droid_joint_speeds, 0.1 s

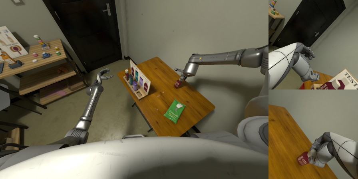R joints 70 69 -102 85 -133 50 -80, 626 -476 131, -2 -2 -100, 77 -64 0, 21, tips 15 32 134, 25 69 135, 6 69 135, -11 62 131. L joints 11 12 -10 87 46 -15 49, 723 178 156, 52 -83 -19, -85 -52 -5, 60, tips 12 -13 134, 25 -89 136, 7 -89 136, -11 -89 131. Torso joints 824. Base. Camera 126 -7 769, 54 -4 -84, -7 -100 0

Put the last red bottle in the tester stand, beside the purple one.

[0.10, 0.11, 0.01, 0.18, 0.04, 0.11, -0.02, 0.95, 0.002, 0.023, -0.012, -0.004, -0.016, -0.002, 0.001, -0.016, -0.010, 0.000, 0.000, 0.000, -0.01, 0.00, 0.00, 0.01, 0.00, 0.00, 0.00, 0.42, 0.000, 0.000, 0.000, 0.000, 0.000, 0.000, 0.000, 0.000, 0.000, 0.000, 0.000, 0.000, 0.000, 0.000, 0.000, 0.00]
